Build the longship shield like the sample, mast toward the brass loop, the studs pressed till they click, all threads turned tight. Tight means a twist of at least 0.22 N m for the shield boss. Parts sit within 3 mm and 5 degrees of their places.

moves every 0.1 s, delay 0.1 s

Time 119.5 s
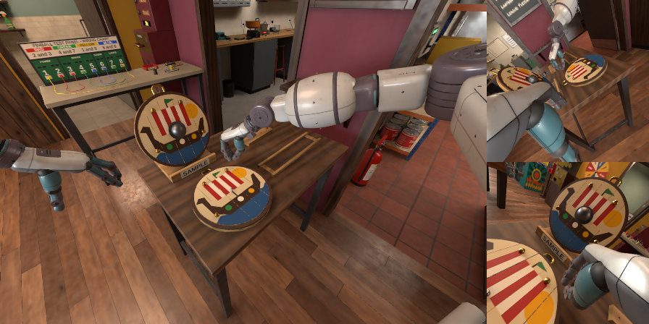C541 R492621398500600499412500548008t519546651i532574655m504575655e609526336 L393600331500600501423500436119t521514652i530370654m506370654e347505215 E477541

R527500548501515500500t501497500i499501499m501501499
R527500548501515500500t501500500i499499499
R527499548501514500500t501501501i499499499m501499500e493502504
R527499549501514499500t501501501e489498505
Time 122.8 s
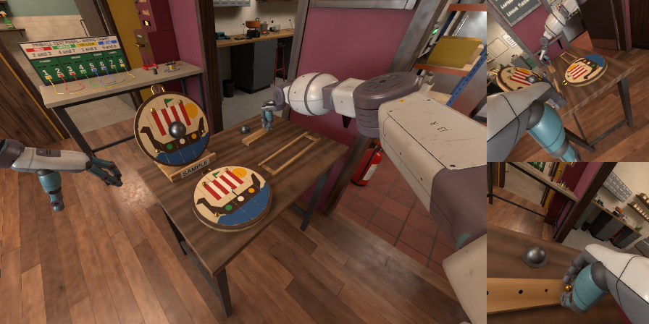C541 R533629473500600500472500596019t521538653i530577655m505577655e582542346 L393600331500600500423500436119t521514652i530370654m506370654e347505215 E477541

Rt500504500i500494499m500494499
Rt500506500i500494500m500494500
Rt500506500i500494500m500494500
Rt500501500i500499500m500499500
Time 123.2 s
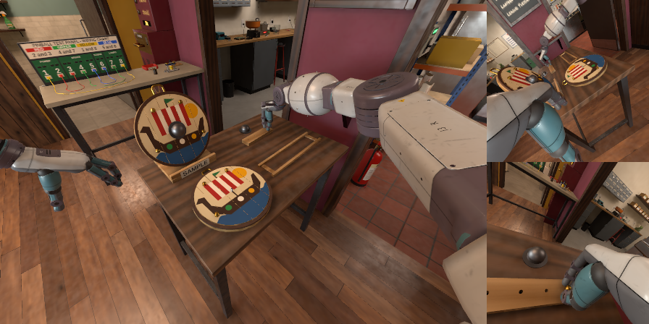C541 R533629473500600500472500596007t521542654i530570655m505569656e582542346 L393600331500600500423500436119t521514652i530370654m506370654e347505215 E477541

Rt501505498i500498498m501499498
Rt501510496i500495497m501498497
Rt502513496i500493497m501496498
Rm500496498
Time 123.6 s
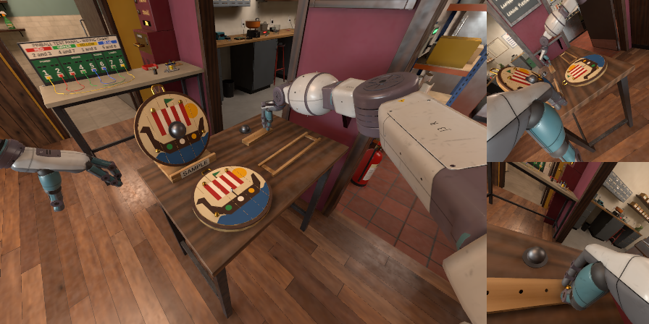C541 R534629473500600500472500596006t521544653i530569654m506570654e582542346 L393600331500600500423500436119t521514652i530370654m506370654e347505215 E477541

R499498501i499492497m500495498
R499496500t501510497
R500492500t500508498i499494498
R501487499t500506498i500495498m501496498
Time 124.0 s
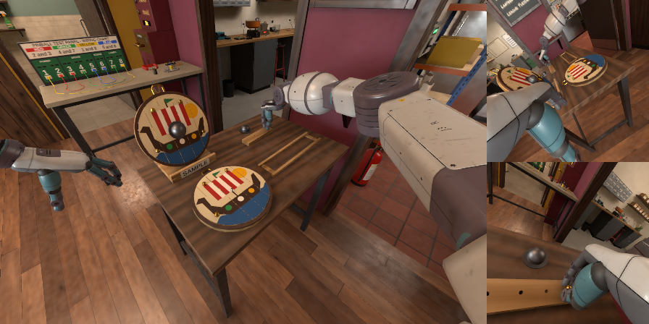C541 R533628473500600500472500596005t521544653i530569654m505570654e582542346 L393600331500600500423500436119t521514652i530370654m506370654e348505215 E477541

R499479497500499500500e508484497
R498475490500498500500e515478497
R495481474500493500500i500496499m500496499e532476490
R494491456499489500500t501508498e544477486
